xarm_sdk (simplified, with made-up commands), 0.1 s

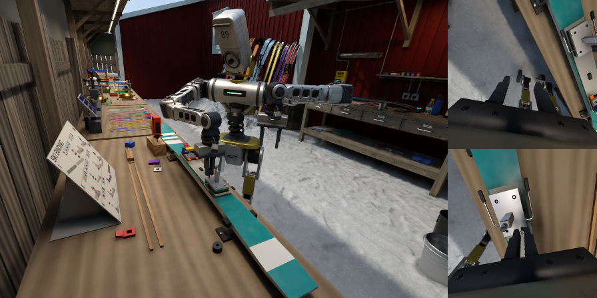R 488 14 121, 0 0 -100, 70 -71 0, 9. L 370 222 234, 0 0 -100, 0 -100 0, 50. Base. Camera 1209 271 515, -90 -25 -36, -29 95 6
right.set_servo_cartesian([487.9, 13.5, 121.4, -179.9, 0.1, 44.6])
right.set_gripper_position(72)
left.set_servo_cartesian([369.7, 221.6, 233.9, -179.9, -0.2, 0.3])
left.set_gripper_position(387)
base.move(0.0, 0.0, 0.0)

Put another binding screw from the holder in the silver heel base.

right.set_servo_cartesian([487.9, 13.5, 117.6, -179.9, 0.0, 44.6])
right.set_gripper_position(1)
